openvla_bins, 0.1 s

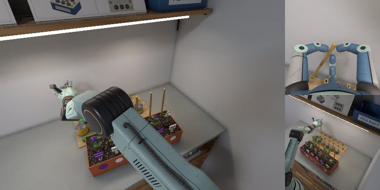R -436 -50 790, -47 -52 72, 88 -29 37, 23, tips 0 -20 133, 17 10 133, -17 10 133. Base. Camera 1574, 0 -77 -63

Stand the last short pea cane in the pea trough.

128 128 128 128 128 128 29 128 133 128 124 126 128 132 126 128 128 128 128
